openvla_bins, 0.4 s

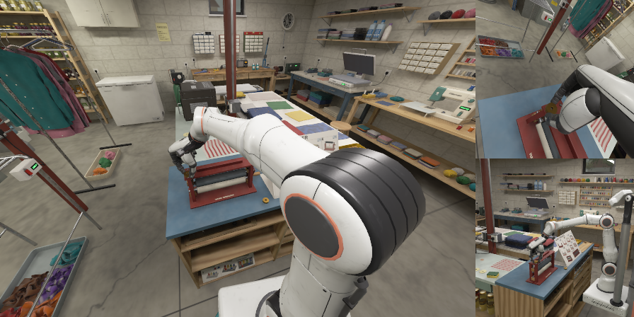R -219 59 685, 0 79 61, -86 -31 40, 12, tips 22 42 176, 22 87 178, 10 64 89, -14 61 79, -31 59 73. Base. Camera 676, 0 -78 -62

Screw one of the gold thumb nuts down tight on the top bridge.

128 129 128 129 176 165 0 128 128 128 128 128 128 128 128 128 128 128 128 128 128 128 128 128 128
